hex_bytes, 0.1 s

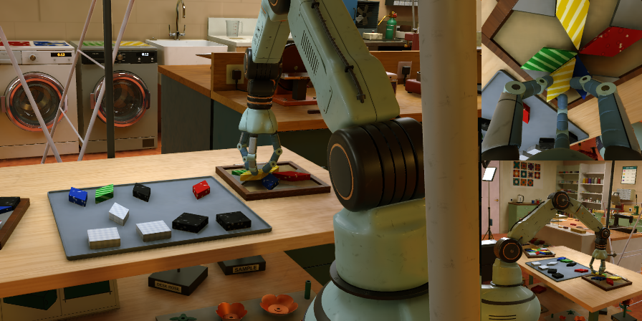R 54 413 1329, 0 100 -1, 69 -1 -73, 30, tips 0 -24 147, 18 13 145, -18 13 145. Base. Camera 1314, 1 29 96, 100 -4 0

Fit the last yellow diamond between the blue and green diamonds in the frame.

80E800811800800800E4A800800800800800800800800800800800800
